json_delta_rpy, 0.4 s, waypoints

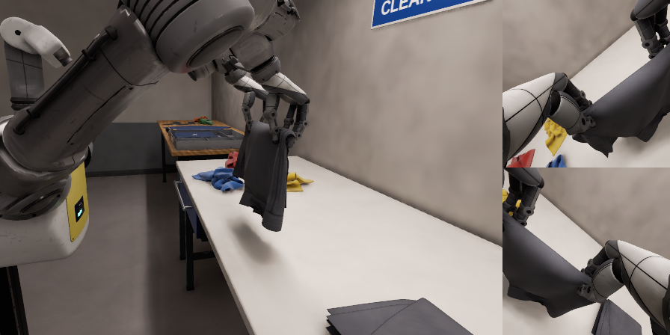R 588 -136 1124, 0 -1 -100, 100 9 0, 7, tips 15 29 135, 26 51 135, 7 53 136, -12 54 132. L 591 45 1124, 0 0 -100, -100 9 0, 6, tips 15 -30 135, 27 -51 135, 9 -53 136, -11 -53 132. Base. Camera 275 -775 1227, 33 91 -24, 94 -33 3

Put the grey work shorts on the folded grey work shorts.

{"right": {"position": {"x": 0.3, "y": -1.8, "z": -0.4}, "rotation": {"roll": 0.4, "pitch": 0.4, "yaw": 0.0}, "grip": 0.00, "thumb": {"thumb_x": 3.9, "thumb_y": 34.4, "thumb_z": -12.4}, "index": {"index_x": -5.6, "index_y": -16.4, "index_z": -7.9}, "middle": {"middle_x": -1.1, "middle_y": -9.9, "middle_z": -6.3}, "ring": {"ring_x": 0.2, "ring_y": -2.4, "ring_z": -1.0}}, "left": {"position": {"x": 0.1, "y": -1.0, "z": 0.2}, "rotation": {"roll": 0.1, "pitch": 0.5, "yaw": 0.4}, "grip": 0.00, "thumb": {"thumb_x": 3.9, "thumb_y": -35.0, "thumb_z": -13.3}, "index": {"index_x": -6.4, "index_y": 15.2, "index_z": -7.6}, "middle": {"middle_x": -3.3, "middle_y": 10.5, "middle_z": -5.9}, "ring": {"ring_x": 0.0, "ring_y": 1.1, "ring_z": -0.7}}, "base": {"forward": -13.2, "left": -115.7, "turn_left": 0.0}}
